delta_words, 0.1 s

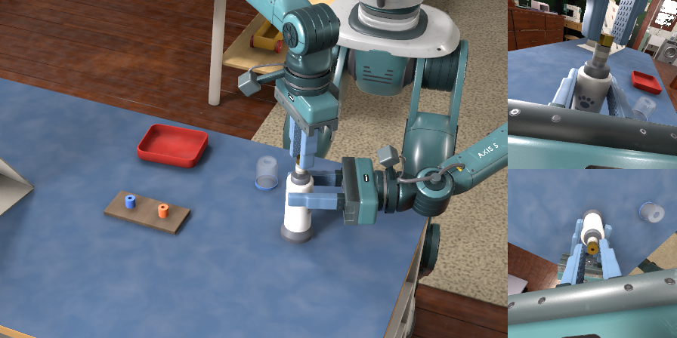R 84 755 1007, -1 100 -1, -40 0 91, 22. L 77 822 1007, -100 0 2, 2 0 100, 40. Camera 913, 1 61 79, 100 -2 0

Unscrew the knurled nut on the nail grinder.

R right 0 cw 27 L right 0 tipaway 0 close 39
